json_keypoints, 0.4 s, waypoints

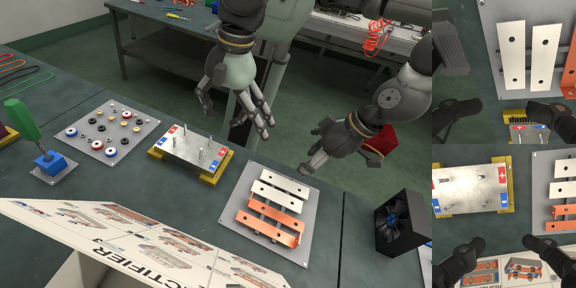R 549 80 222, 0 0 -100, 0 100 0, 39, tips 0 -29 145, 23 103 129, 0 28 147, -23 103 129. L 464 290 117, -5 -31 -95, 98 -18 1, 41, tips 0 30 129, 23 -102 129, 0 -29 131, -23 -102 129. Base. Camera 903 200 517, -66 -23 -72, -44 89 12
{"right": {"points": [548.8, 80.5, 342.2, 548.5, 50.7, 222.2, 548.5, 109.6, 222.1], "thumb": [0.0, -29.1, 145.0], "index": [23.0, 102.6, 128.9], "middle": [0.0, 27.5, 146.8], "ring": [-23.0, 102.6, 128.9]}, "left": {"points": [470.3, 327.9, 231.3, 494.5, 285.0, 117.6, 434.2, 295.9, 117.2], "thumb": [0.0, 30.4, 129.1], "index": [23.0, -102.3, 129.4], "middle": [0.0, -28.6, 130.7], "ring": [-23.0, -102.3, 129.4]}, "base": [0.0, 0.0, 0.000]}

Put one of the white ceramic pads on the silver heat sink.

{"right": {"points": [549.0, 80.2, 342.3, 548.8, 50.3, 222.4, 548.8, 109.6, 222.3], "thumb": [0.0, -29.0, 145.1], "index": [23.0, 102.7, 128.8], "middle": [0.0, 27.4, 146.8], "ring": [-23.0, 102.7, 128.8]}, "left": {"points": [502.8, 318.9, 252.8, 533.9, 318.5, 132.8, 471.9, 318.1, 132.8], "thumb": [0.0, 31.1, 129.5], "index": [23.0, -102.0, 129.4], "middle": [0.0, -29.1, 130.8], "ring": [-23.0, -102.0, 129.5]}, "base": [0.0, 0.1, 0.000]}
